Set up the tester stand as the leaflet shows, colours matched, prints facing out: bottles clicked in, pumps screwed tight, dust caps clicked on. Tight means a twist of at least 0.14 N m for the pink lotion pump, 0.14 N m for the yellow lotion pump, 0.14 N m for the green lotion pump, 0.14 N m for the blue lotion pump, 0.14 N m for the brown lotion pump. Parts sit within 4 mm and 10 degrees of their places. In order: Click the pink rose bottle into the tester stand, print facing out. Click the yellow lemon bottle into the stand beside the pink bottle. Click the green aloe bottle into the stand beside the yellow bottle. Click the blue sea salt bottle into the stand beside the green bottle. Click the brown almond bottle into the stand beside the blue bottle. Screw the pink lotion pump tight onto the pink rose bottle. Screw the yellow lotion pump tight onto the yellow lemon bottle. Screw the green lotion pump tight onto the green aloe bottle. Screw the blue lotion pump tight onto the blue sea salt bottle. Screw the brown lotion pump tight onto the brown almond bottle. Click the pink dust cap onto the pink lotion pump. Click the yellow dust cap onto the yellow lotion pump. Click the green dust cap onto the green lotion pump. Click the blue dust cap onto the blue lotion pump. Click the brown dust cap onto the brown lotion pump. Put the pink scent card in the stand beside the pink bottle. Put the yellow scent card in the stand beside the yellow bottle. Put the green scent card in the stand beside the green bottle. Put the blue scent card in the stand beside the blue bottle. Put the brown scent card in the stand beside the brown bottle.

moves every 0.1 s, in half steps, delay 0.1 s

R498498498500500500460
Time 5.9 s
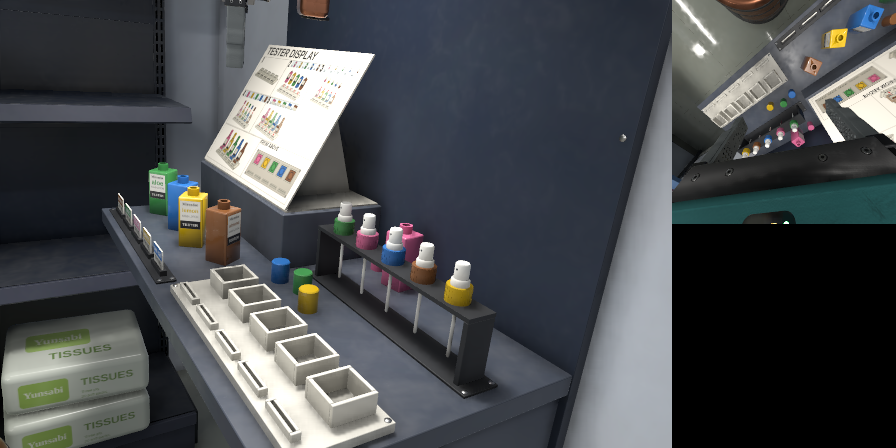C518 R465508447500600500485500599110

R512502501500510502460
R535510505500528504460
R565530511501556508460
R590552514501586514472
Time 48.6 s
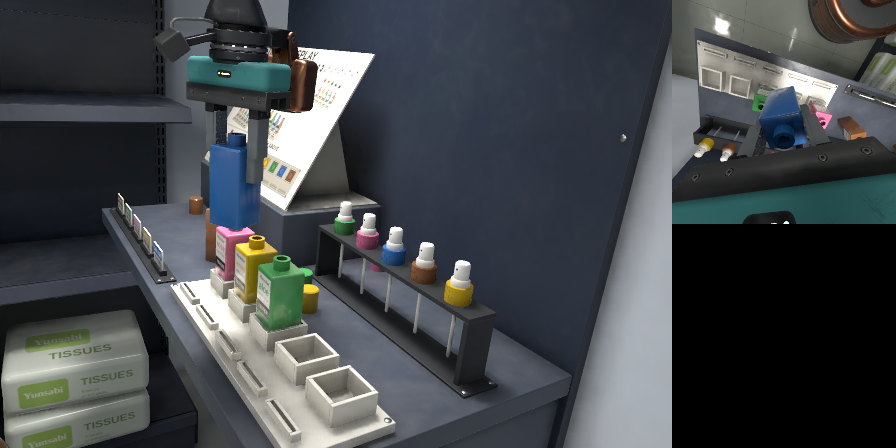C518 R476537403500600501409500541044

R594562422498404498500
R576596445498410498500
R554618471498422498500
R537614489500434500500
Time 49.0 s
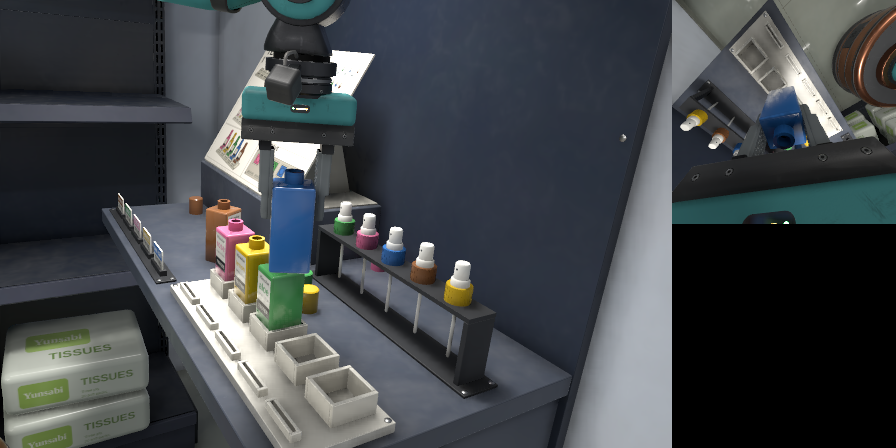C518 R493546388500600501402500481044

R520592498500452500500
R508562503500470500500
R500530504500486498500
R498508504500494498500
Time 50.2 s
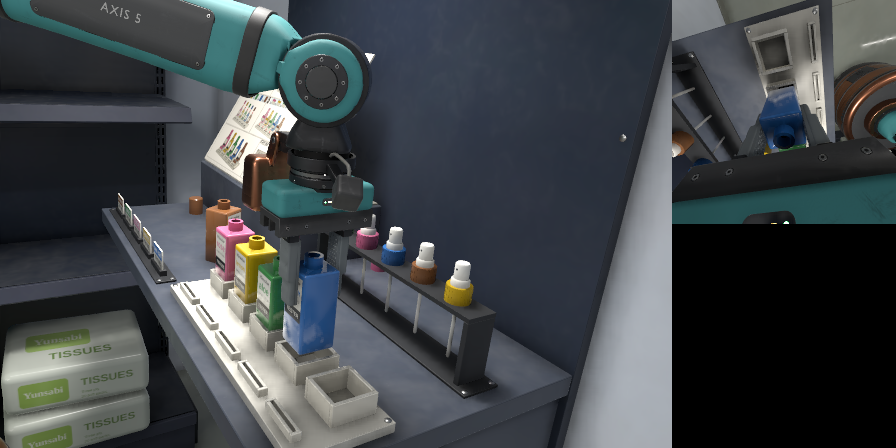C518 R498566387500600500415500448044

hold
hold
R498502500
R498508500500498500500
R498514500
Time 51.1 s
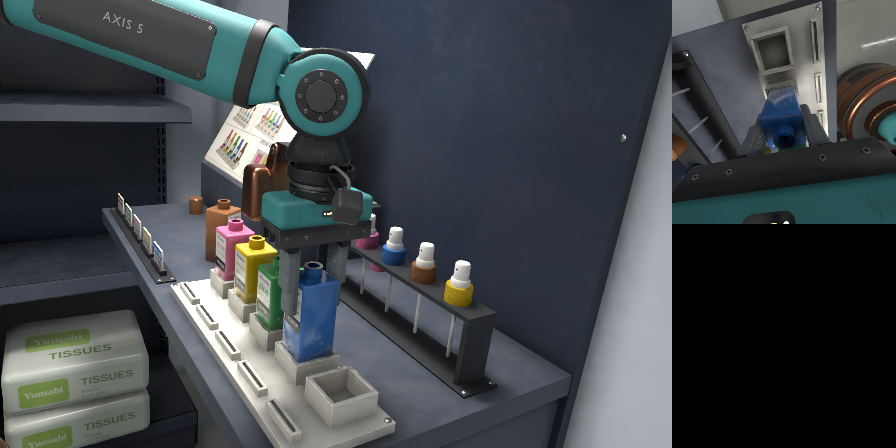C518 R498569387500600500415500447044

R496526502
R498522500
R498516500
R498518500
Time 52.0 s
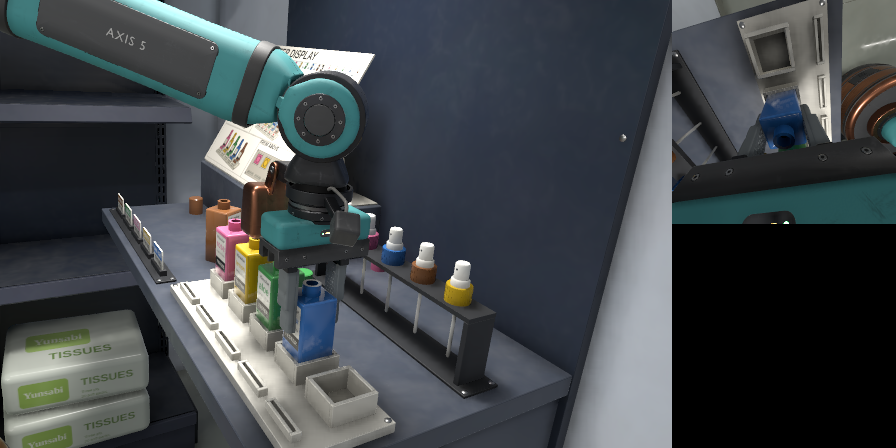C518 R498574387500600500415500447044

R498490500
hold
hold
R498496500500500500500
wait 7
R498496500500500500514
R498498500
hold
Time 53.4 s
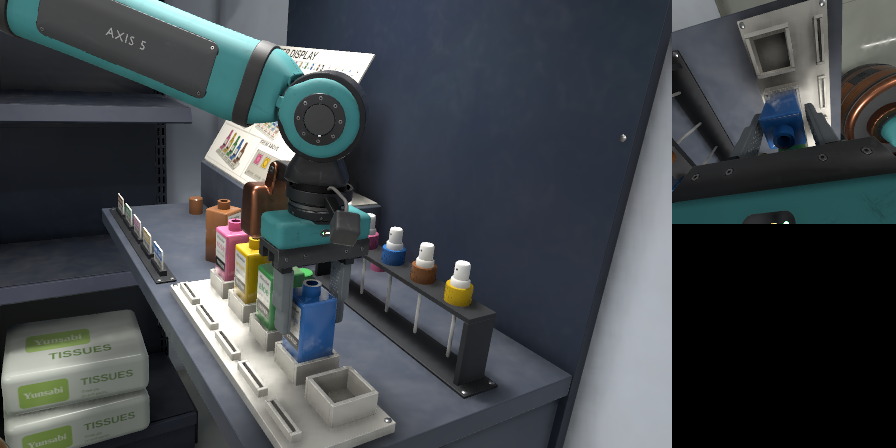C518 R498574387500600500415500447058

hold
hold
R498492502
R498468502
R496434502
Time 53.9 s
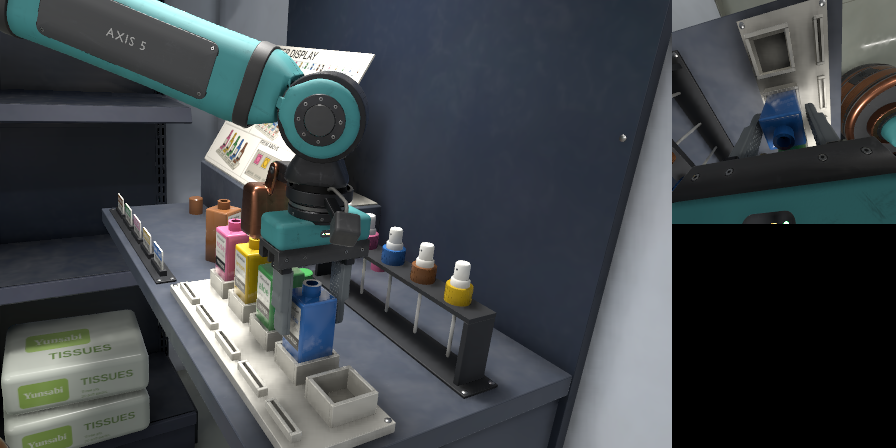C518 R498574387500600500415500447058

R495396506
R489374515
R476376544
R460398578
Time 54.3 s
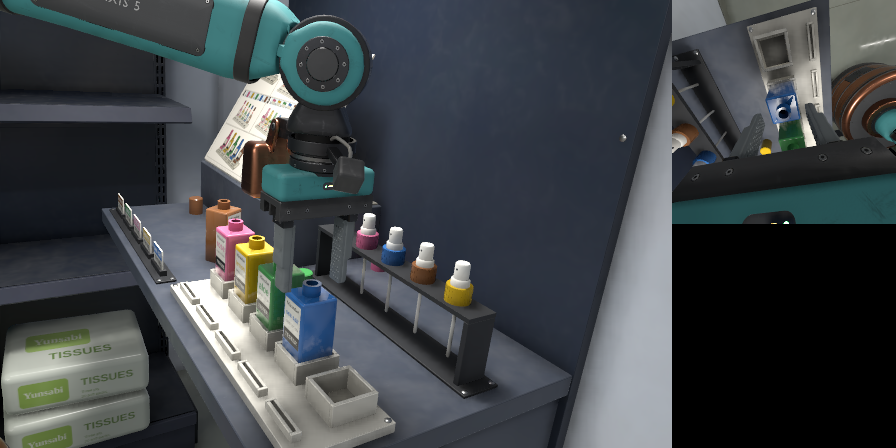C518 R498559388500600500415500447058

R447440609500498500500
R438476626500494500500
R433506632500486500500
R431518634502478500500
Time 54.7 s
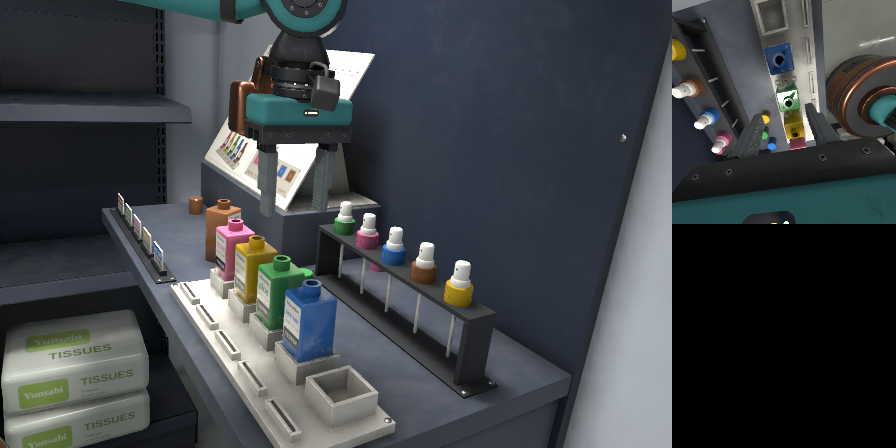C518 R490546405500600500416500446058

R431524634502470500500
R431524634502464502500
R431524634500462502500
R433524634502460500500
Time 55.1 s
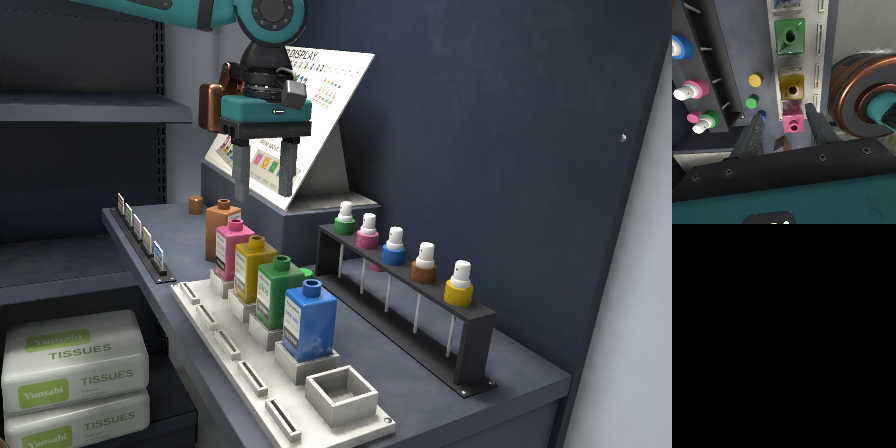C518 R478549429500600500426500433058

R433526634502460500500
R433526632502462500500
R436528626502466502500
R443530611502472502500
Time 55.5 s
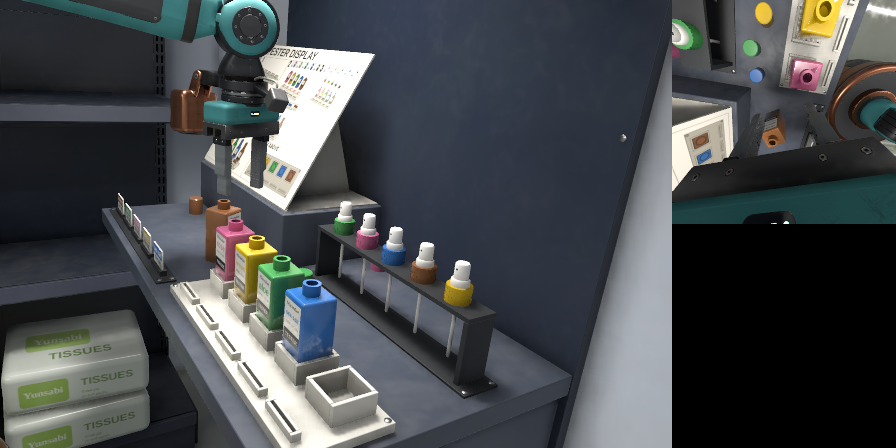C518 R467554453500600499444500417058

R457530584502480502500
R471526557502488500500
R484518529502494500500
hold
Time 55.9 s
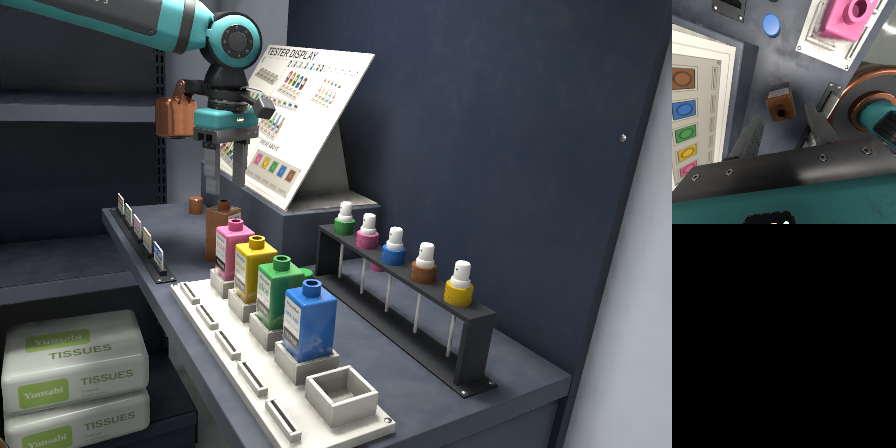C518 R459559469500600500456500410058

hold
hold
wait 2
R498498496
R500498496
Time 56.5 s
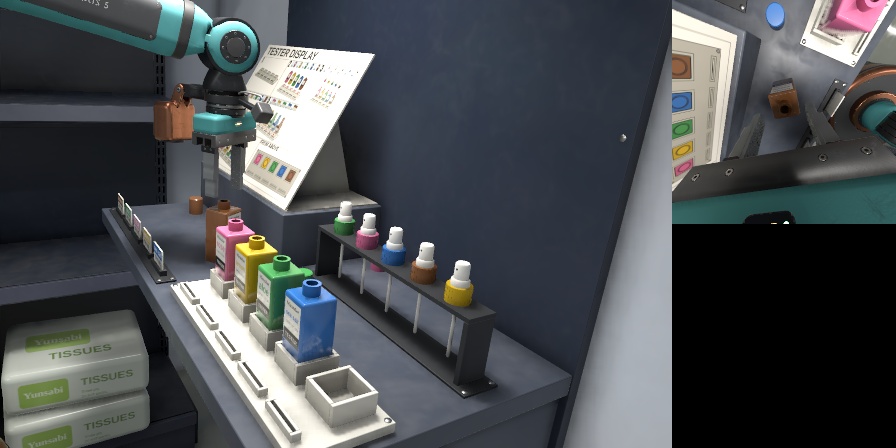C518 R458561471500600500457500410058

R500498496
hold
hold
hold
R498518498
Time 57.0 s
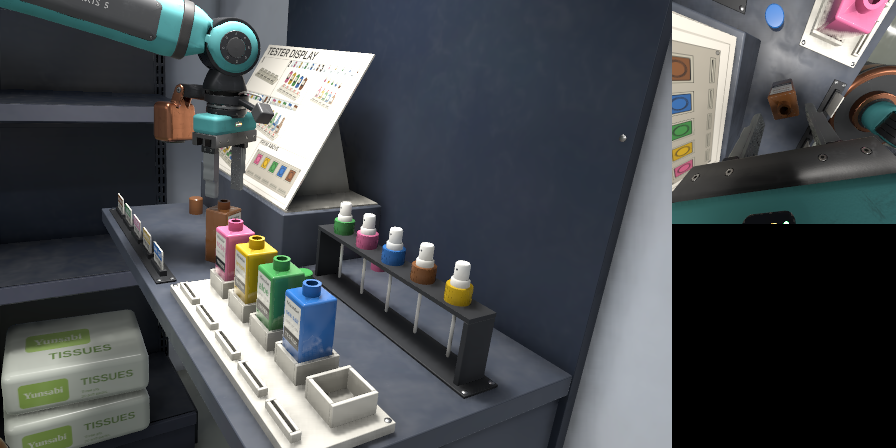C518 R458561470500600500457500410058

R498540498500502500500
R498564498
R498572498
R498564498
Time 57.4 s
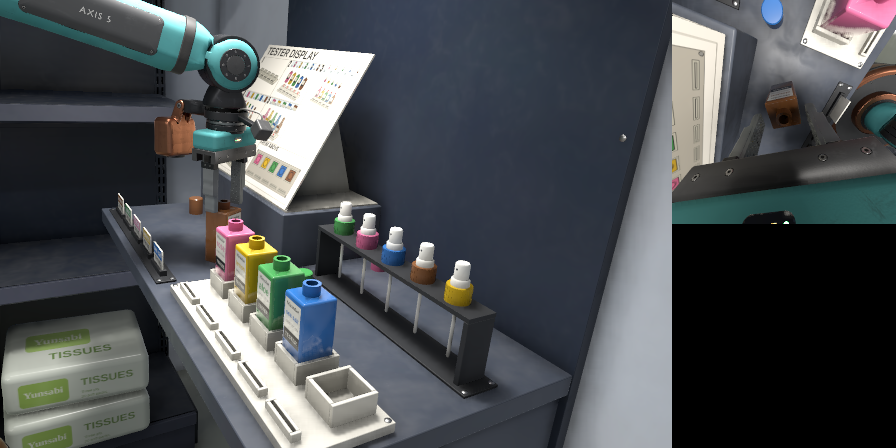C518 R458570470500600500456500410058

R498548498
R498524500
hold
hold
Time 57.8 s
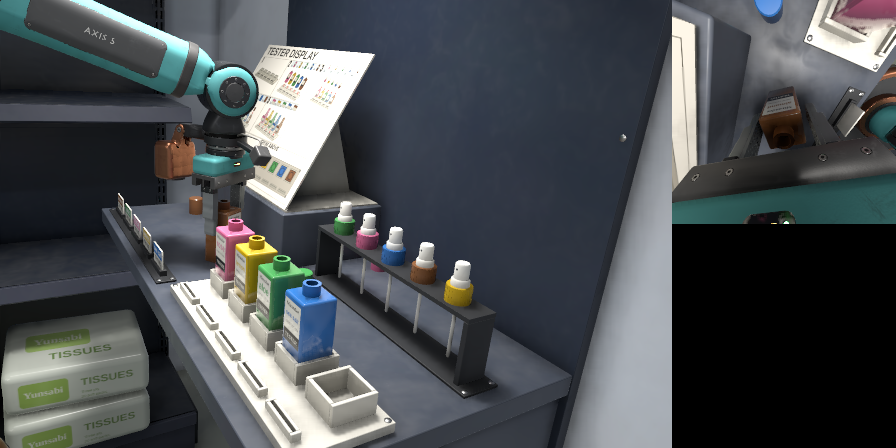C518 R458577470500600500456500410058

R498498498500500500460
R498498498500500500460
R498498498500500500460
R498498498500500500490
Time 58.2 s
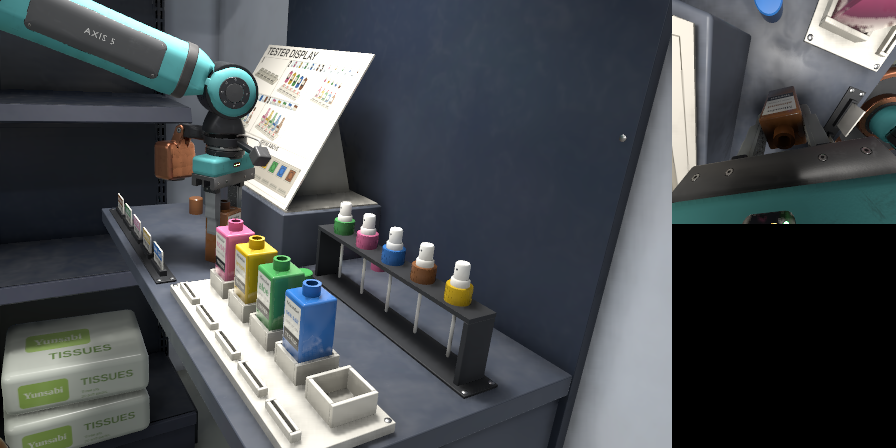C518 R458577470500600500456500410043

R498498498500500500490
R498498498500500500490
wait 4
R500470498500504500500
R500438496500510500500
R503394490500522500500
R506368481500534500500
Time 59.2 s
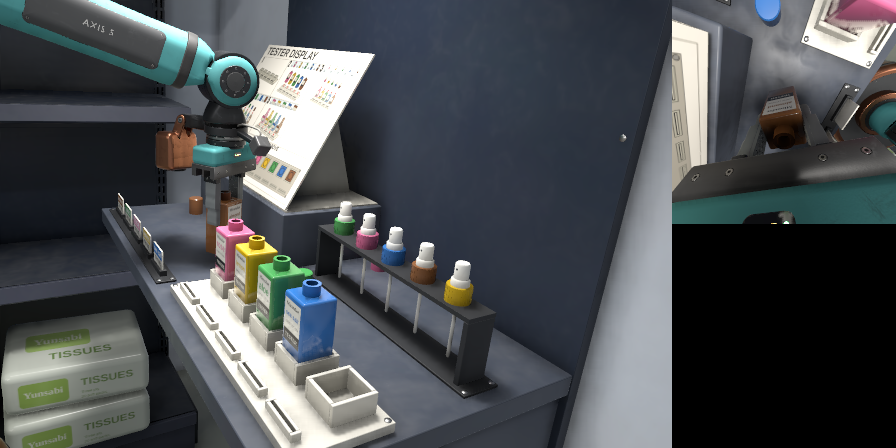C518 R458568470500600500451500413043

R517356464500546500500
R527364443500552500500
R541390416500556500500
R551416393500560500500
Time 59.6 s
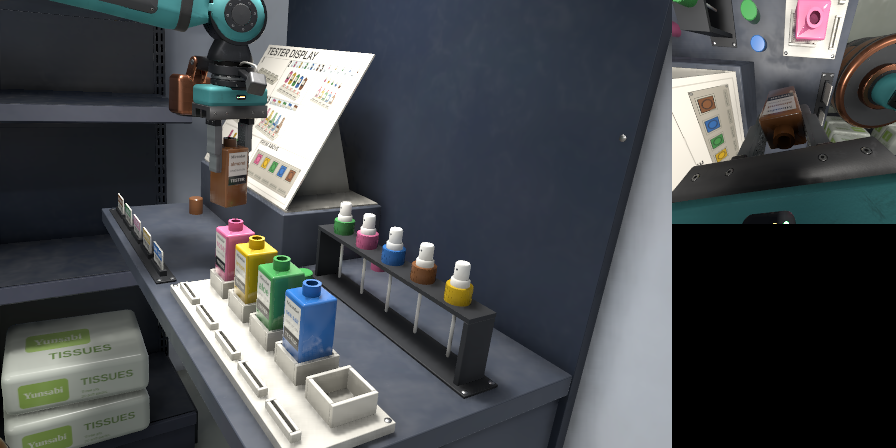C518 R463544461500600501427500432043

R562448374498562500500
R567470366498566498500
R569484362498568498500
R568486360498570498500
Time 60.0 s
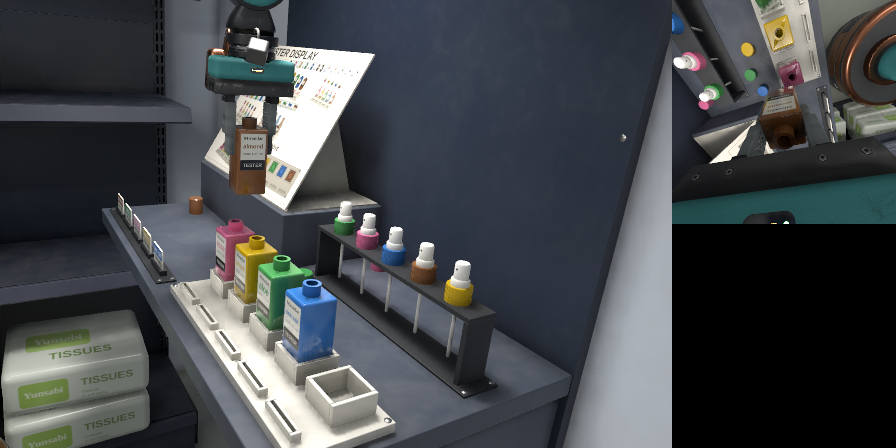C518 R473538441499600501408500462043

R568486360498570500500
R568488360498570500500
R569488362498570500500
R569488362498570498500
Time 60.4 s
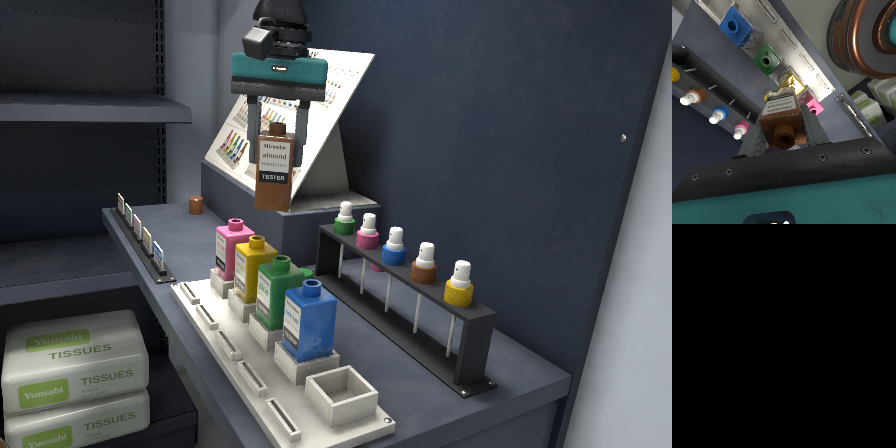C518 R485535417499600501400499504043

R569488362498570498500
R569492362498568498500
R567508366498564500500
R563532372498562500500
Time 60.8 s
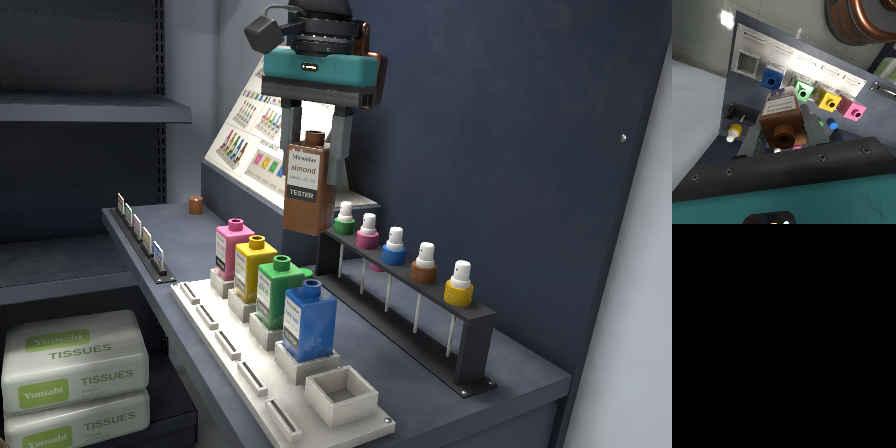C518 R498534392500600501411499546043

R553572393498558500500
R541604416498554498500
R526622448498548498500
R514622471498540498500
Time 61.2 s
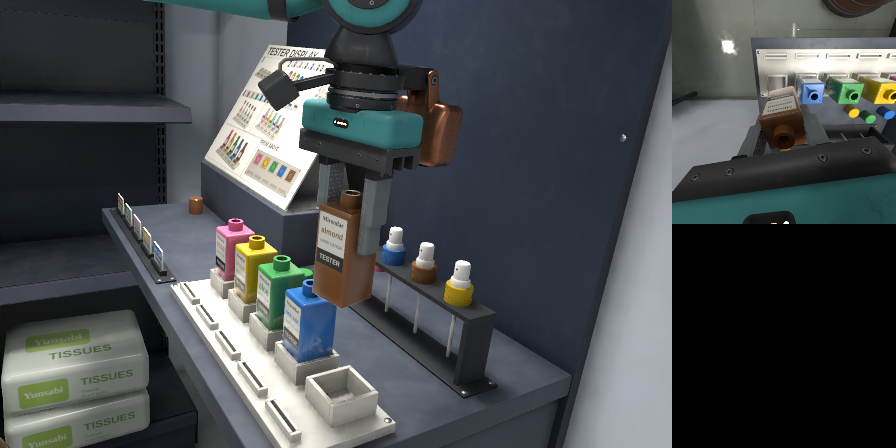C518 R507547373500600501433499574043

R505600488498530498500
R500572496500520500500
R498538500500510500500
hold
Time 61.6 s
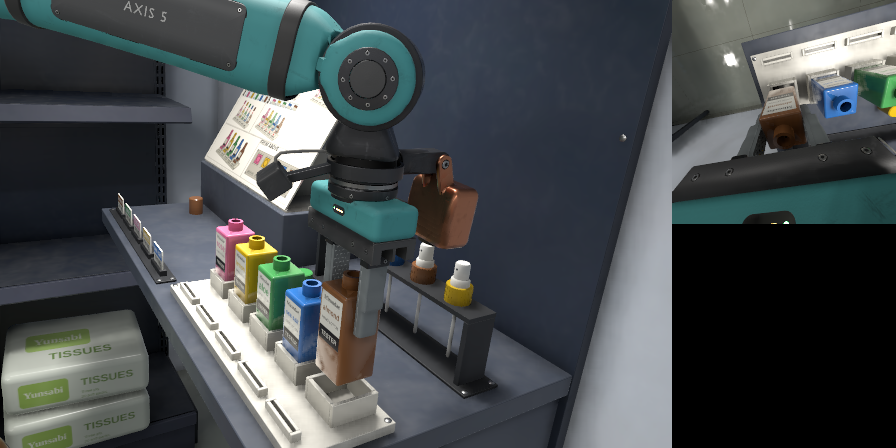C518 R508564370500600500448500585043

hold
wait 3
R498496504
hold
hold
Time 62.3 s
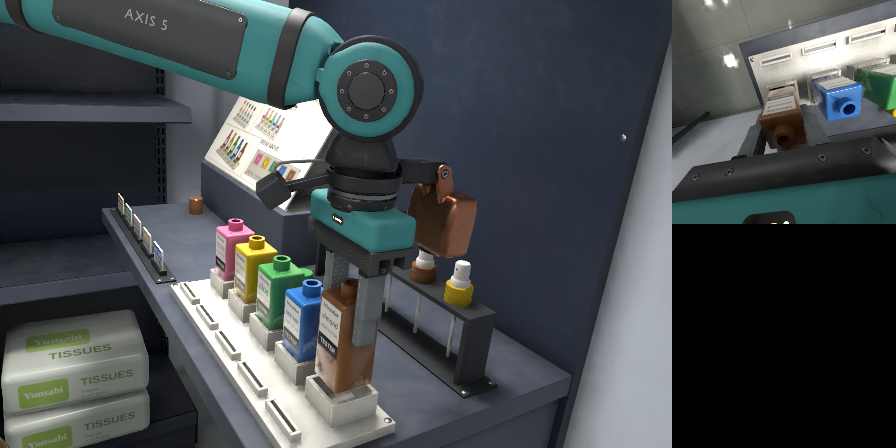C518 R508566371500600500448500586043

hold
R498502502
R498506502
R498514502
R498516502
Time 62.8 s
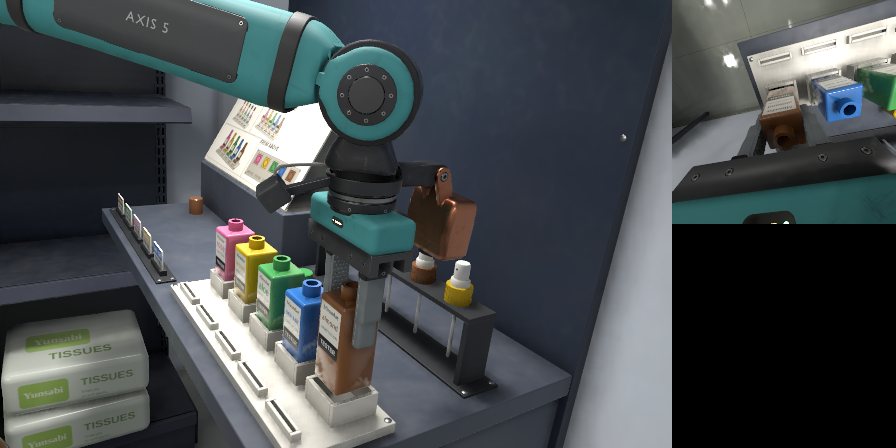C518 R508567371500600500448500586043

R496522502
R496526500
R496528500
R498526502
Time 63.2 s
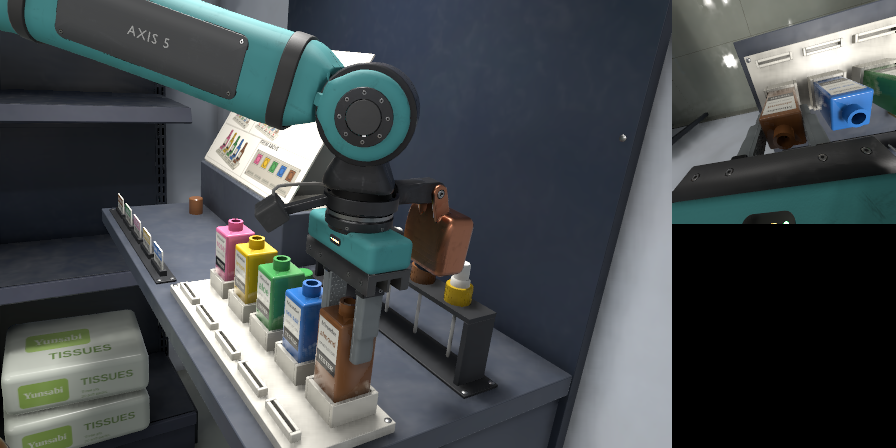C518 R508572371500600500448500586043

R498522502
R498516502
R498516502
R498518502
R498512502
R498506502
R498498502
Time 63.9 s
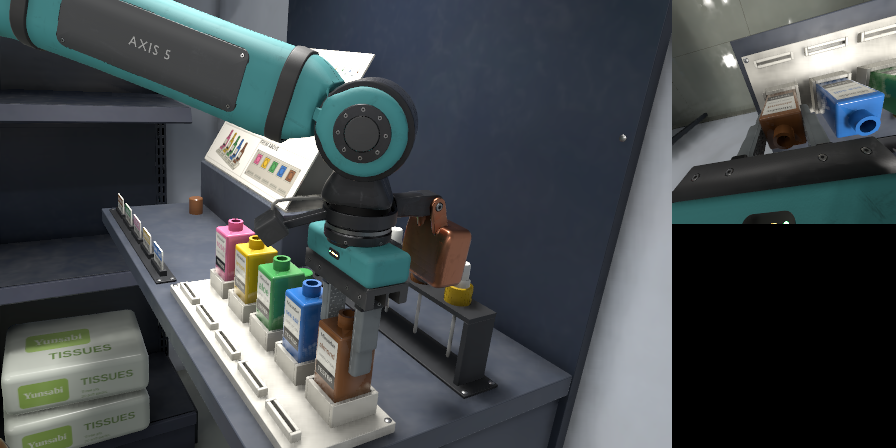C518 R508574371500600500448500586043

R498492502
R498490502
hold
hold
R498496502
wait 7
R498496502500500500514
hold
hold
R498498500
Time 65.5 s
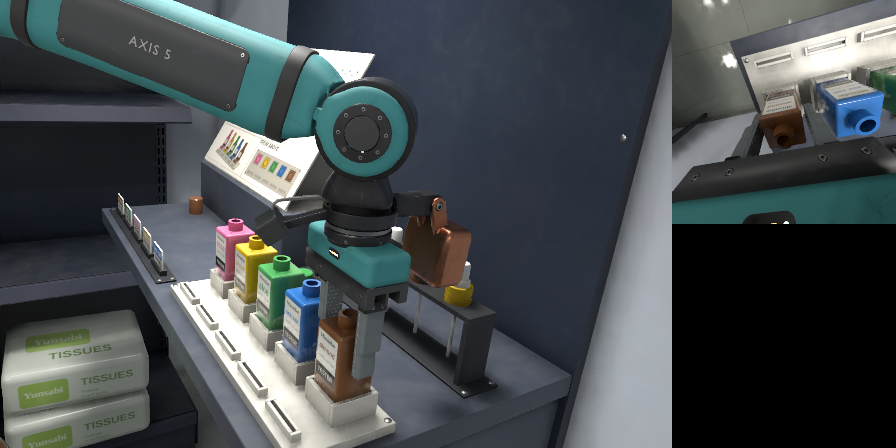C518 R508574371500600500448500586057

hold
hold
hold
R498470502
R496438502
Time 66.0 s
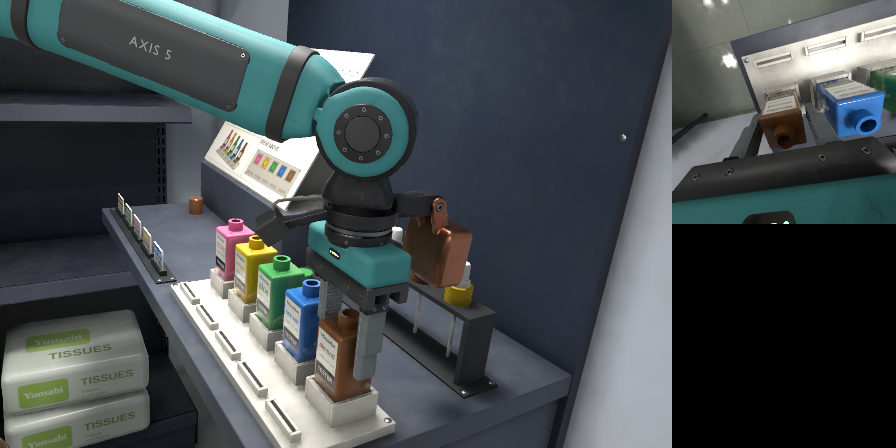C518 R508574371500600500448500586057

R494398504
R491376511
R487374535
R481388564500494500488
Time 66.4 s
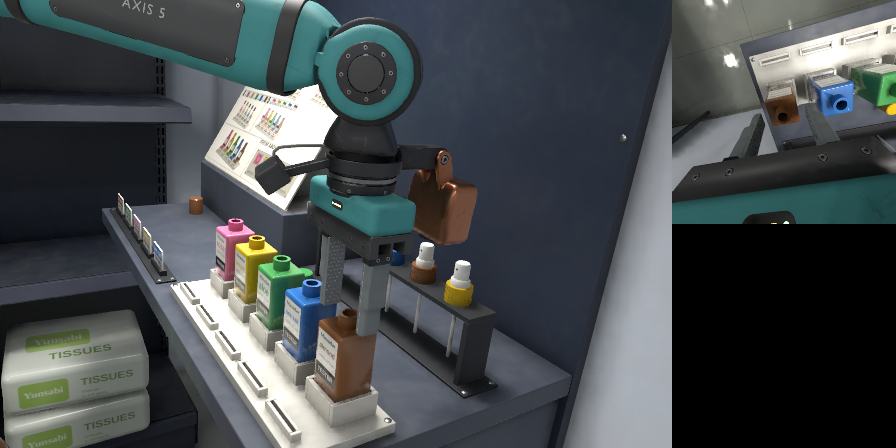C518 R508559371500600500448500586057

R482426594500466500500
R487462607500434500500
R497492605500406500500
R502502596500390500500
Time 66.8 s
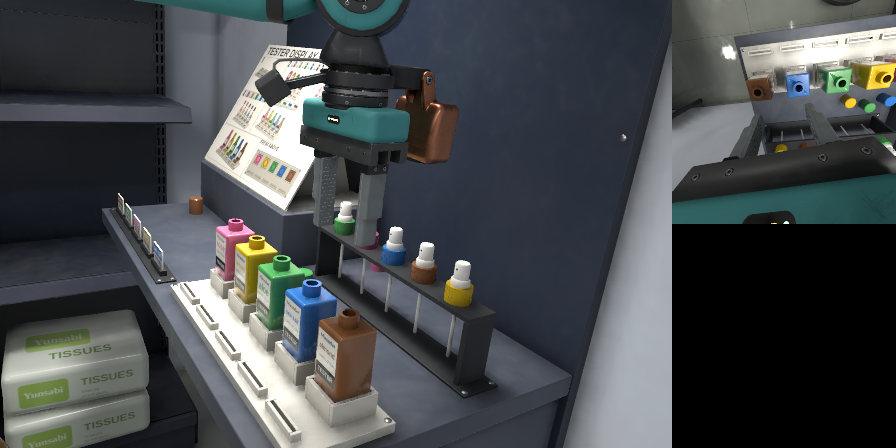C518 R505545385500600500433500575057

R505506588502384500500
R509506584502382500500
R513508583502382502500
R517506583500382500500
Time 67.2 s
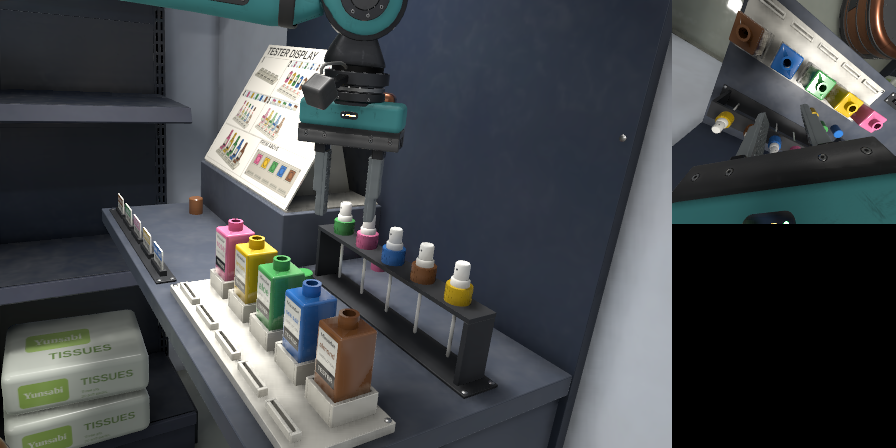C518 R506545402500600500401500514045

R521506585500382500500
R523506586500380500500
R526508590500380500500
R526510594500382500500
